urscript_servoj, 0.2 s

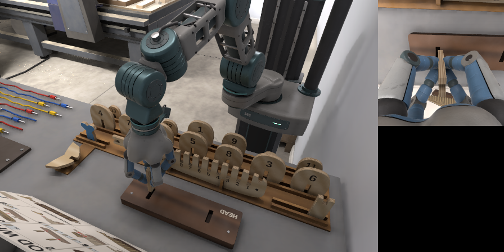R joints 20 -11 28 89 0 63 -62, 635 -130 92, -1 0 -100, 61 79 0, 11, tips 0 -15 155, 15 0 156, 0 15 157, -15 0 156. Torso joints 583. Base. Camera 950 130 578, -69 -35 -63, -47 88 3
servoj([0.3563, -0.1847, 0.4964, 1.5489, -0.0024, 1.1063, -1.0817])
rq_move(237)
set_thumb([0.000, -0.015, 0.155])
set_index([0.015, 0.000, 0.156])
set_middle([0.000, 0.015, 0.157])
set_ring([-0.015, 0.000, 0.156])
set_torso([0.583])
set_base([0.000, 0.000, 0.0000])

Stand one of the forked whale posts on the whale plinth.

servoj([0.3594, -0.1741, 0.5055, 1.5401, -0.0022, 1.0949, -1.0568])
rq_move(255)
set_thumb([0.000, 0.009, 0.141])
set_index([-0.024, 0.001, 0.125])
set_middle([0.000, -0.025, 0.123])
set_ring([0.023, 0.001, 0.125])
set_base([0.000, 0.000, 0.0002])
